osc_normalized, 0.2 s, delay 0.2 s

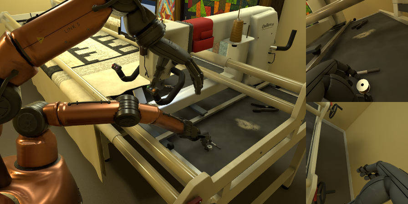R 524 35 557, 0 0 -100, 100 0 0, 81, tips 13 -10 103, 18 89 104, 3 90 105, -11 90 102. L 691 455 14, 45 -10 -89, -31 -95 -5, 22, tips 13 -15 104, 13 -64 105, 5 -36 63, -8 -34 55. Camera 539 -437 800, -12 84 -52, 99 13 -1

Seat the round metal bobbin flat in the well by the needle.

[0.000, 0.000, 0.000, 0.000, 0.000, 0.000, -1.00, 0.000, 0.000, 0.000, 0.000, 0.000, 0.000, 0.000, 0.000, 0.000, 0.000, 0.000, 0.000, 0.000, 0.000, 0.000, 0.000, 0.000, 0.000, 0.68, -0.005, -0.012, 0.000, -0.006, 0.020, 0.000, 0.000, 0.000, 0.000, 0.000, 0.000, 0.000]
